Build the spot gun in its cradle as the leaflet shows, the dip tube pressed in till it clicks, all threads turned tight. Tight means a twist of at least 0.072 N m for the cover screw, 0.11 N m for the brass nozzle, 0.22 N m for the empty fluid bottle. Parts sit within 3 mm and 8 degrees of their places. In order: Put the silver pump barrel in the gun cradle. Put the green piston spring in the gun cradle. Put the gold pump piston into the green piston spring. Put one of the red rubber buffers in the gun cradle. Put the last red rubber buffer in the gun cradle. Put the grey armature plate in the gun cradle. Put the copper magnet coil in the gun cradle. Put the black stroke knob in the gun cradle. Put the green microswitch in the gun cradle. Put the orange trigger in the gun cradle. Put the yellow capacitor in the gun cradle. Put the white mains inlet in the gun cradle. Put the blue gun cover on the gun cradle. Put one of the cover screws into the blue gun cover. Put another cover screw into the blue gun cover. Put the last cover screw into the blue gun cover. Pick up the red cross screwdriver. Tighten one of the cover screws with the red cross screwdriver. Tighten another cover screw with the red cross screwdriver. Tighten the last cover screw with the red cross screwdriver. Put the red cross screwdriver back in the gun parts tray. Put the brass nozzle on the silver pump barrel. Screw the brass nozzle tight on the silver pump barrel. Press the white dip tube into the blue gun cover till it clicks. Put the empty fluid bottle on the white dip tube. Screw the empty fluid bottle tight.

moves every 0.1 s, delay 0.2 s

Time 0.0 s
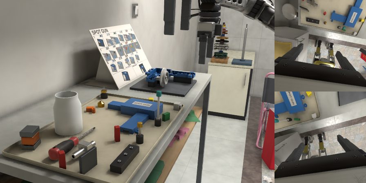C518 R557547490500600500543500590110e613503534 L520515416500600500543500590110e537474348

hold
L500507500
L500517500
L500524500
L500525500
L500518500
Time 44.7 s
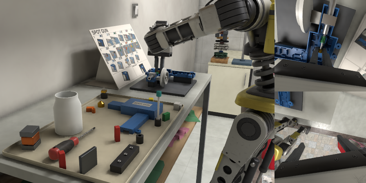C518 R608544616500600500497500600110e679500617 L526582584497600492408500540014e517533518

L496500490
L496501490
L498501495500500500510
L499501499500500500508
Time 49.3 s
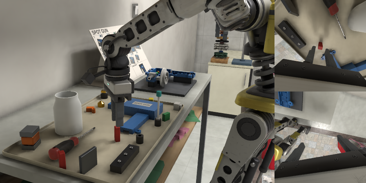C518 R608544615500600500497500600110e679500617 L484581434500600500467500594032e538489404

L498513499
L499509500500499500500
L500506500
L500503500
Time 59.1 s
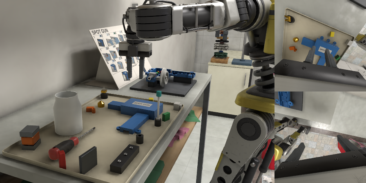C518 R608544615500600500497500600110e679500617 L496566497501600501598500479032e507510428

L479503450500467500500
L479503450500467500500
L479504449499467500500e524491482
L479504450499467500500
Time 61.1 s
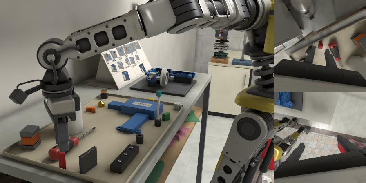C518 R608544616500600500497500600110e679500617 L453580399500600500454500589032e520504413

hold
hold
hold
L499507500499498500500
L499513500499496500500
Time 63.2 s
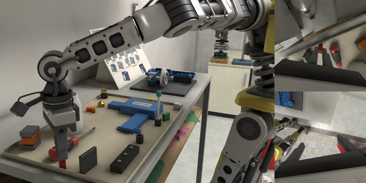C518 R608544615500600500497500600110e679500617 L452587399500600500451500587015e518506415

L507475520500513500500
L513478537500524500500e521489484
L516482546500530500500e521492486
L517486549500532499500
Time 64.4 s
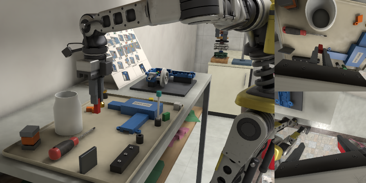C518 R608544616500600500497500600110e679500617 L469569447500600499553500585015e528499408

L517494550500532499500
L517495550500532499500
L517495551501532500500
L517495551501533500500
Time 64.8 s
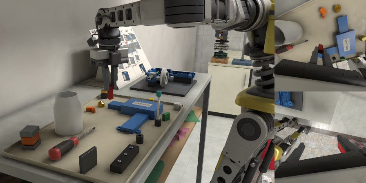C518 R608544615500600500497500600110e679500617 L477566469500600499587500549015e521502413

L517495550500533500500
L517496550500532499500e472512534
L516497550500532499500
L516496550501532500500
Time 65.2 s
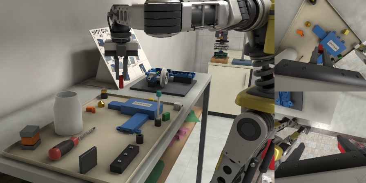C518 R608544615500600500497500600110e679500617 L485563491500600499600500501015e510508424

L517497550501532500500
L517498551500532500500
L517499551500532500500
L517499550500532500500
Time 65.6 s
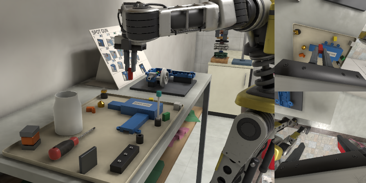C518 R608544615500600500497500600110e679500617 L493562513500600500588500453015e500513442

L517499550501532500500
L517500550501532500500
L517501550500533500500e500500552
L517502550500533500500e504499552
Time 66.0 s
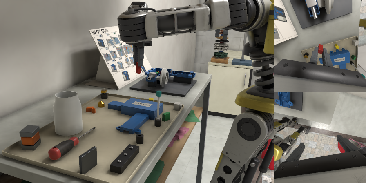C518 R608544615500600500497500600110e679500617 L501561536500600499555499416015e494517465

L517504550501532499500e508500550
L517506550501532499500e511499547
L517509550501532500500
L516513546501530500500
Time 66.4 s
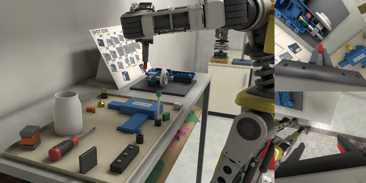C518 R608544616500600500497500600110e679500617 L509562558501600499507499400015e496517488

L511515533501522500500
L506515518501512500500
L502511509501506500500
L501507504500503500500
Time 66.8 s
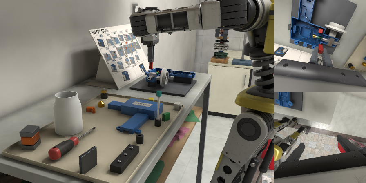C518 R608544616500600500497500600110e679500617 L516568577501600499465499406015e504518506

L501504502
hold
hold
hold
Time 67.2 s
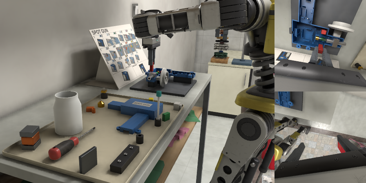C518 R608544616500600500497500600110e679500617 L517571580501600499459500409015e505519509

hold
L499502501501500500500
L498504501
L498506500501500500500
L499507500
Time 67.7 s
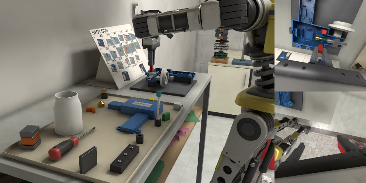C518 R608544615500600500497500600110e679500617 L516572580501600500459501409015e505519509

L500509500
L501511500
L501512500
L500511500
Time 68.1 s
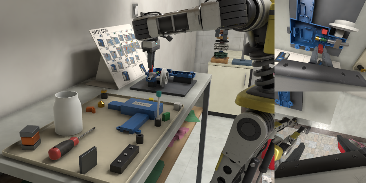C518 R608544615500600500497500600110e679500617 L516575580501600501460501409015e505521508

L499508500
L500507500
L500505500
L500503500500500500510
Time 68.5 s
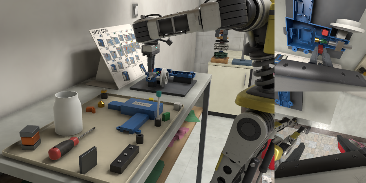C518 R608544615500600500497500600110e679500617 L516580580501600501460501409015e506523508

L500501500500500500508
hold
hold
hold
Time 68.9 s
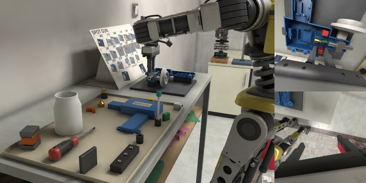C518 R608544615500600500497500600110e679500617 L516581580501600501460501409023e506524508

hold
L500489500
L500479499
L499480495500499500500
L497486488500497500500
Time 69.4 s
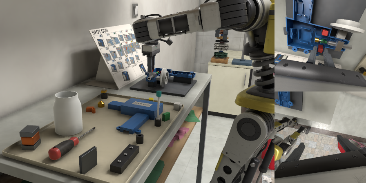C518 R608544616500600500497500600110e679500617 L516578580501600501459501409023e506523508

L492491472500493500500
L488494456500490500500e481497457
L486496445500488500500e481497447
L485497440499487500500e485497442
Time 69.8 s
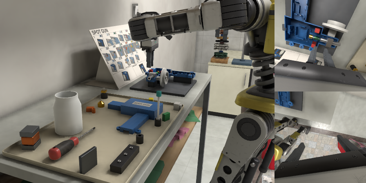C518 R608544616500600500497500600110e679500617 L514572571500600501467501406023e502521502

L485499438499486499500
L485499438500486499500
L484500438499486500500
L484500438499486500500
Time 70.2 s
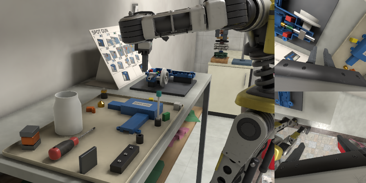C518 R608544616500600500497500600110e679500617 L507571545500600501486501401023e495519476

L484501438499486500500
L484501439500486500500
L484501439500486499500
L484501438499486499500
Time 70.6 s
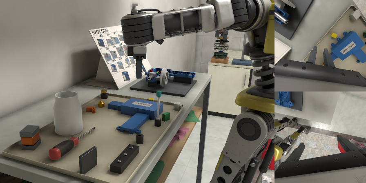C518 R608544615500600500497500600110e679500617 L499571517500600501508501400023e498517448

L484501438499486500500
L485501439499486500500
L485502439500486500500
L484502438500486500500
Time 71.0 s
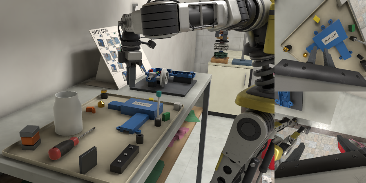C518 R608544615500600500497500600110e679500617 L492571490500600501529501404023e510509423

L484502438499486500500e534484476
L484503439499486500500e532488480
L484503439500486500500e529490484
L485503439500486500500
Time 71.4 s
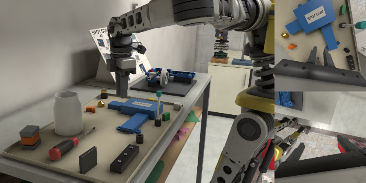C518 R608544615500600500497500600110e679500617 L485572463500600501549500413023e526500409

L484504439500486500500
L484504439499487500500
L485505439499487500500
L485506439499486500500
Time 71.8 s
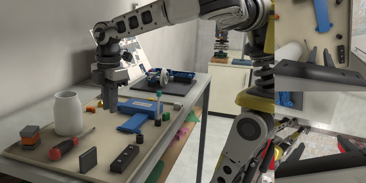C518 R608544616500600500497500600110e679500617 L477574436500600501567501425023e537496404

L485507440500486500500
L485509445500488500500
L489509459499491501500
L493508475499494501500
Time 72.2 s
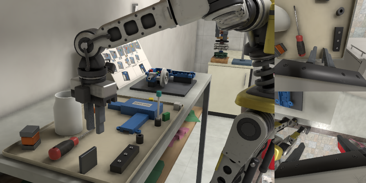C518 R608544615500600500497500600110e679500617 L470577409501600501581500441023e538496403

L496506487
L498504494500498500500
hold
L500500499
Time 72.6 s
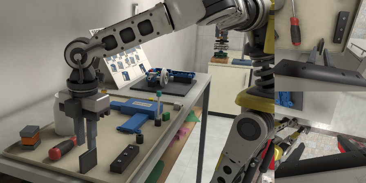C518 R608544616500600500497500600110e679500617 L467580399500600501585501447023e534498405

hold
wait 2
L502506499499500500500
L503511498
L502511499
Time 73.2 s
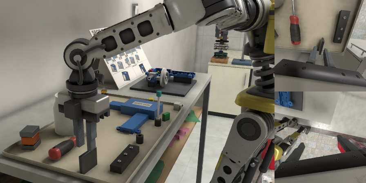C518 R608544615500600500497500600110e679500617 L467580398500600501585501448023e534498405

L501507500
L500505500
hold
L500501500
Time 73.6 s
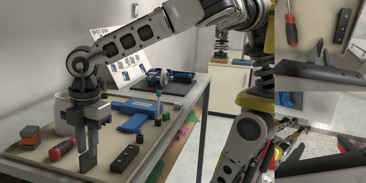C518 R608544615500600500497500600110e679500617 L468584398500600500585500448023e534499405

L500500500500500500484
hold
L500500500
hold
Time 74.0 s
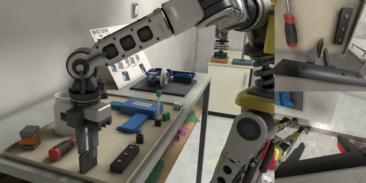C518 R608544615500600500497500600110e679500617 L468585398500600500585500448014e533499405

hold
L500500500500500500497
L500500500500500500505
hold
hold
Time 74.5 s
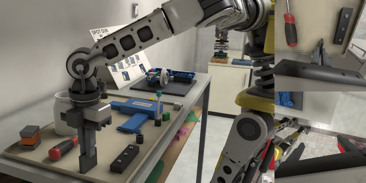C518 R608544615500600500497500600110e679500617 L468585398500600500585500448008e533499405

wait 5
L500489501e505501497
L502477505
L507473522500504500500
L512474541500509500500
L515477553500512500500
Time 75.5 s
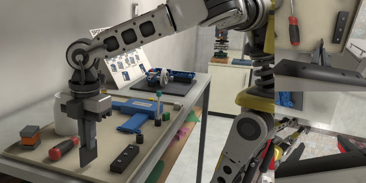C518 R608544615500600500497500600110e679500617 L469579400500600500585500447008e536499404

L517481557500513499500
L518484559500513499500
L518486560501513500500
L518487561501513500500
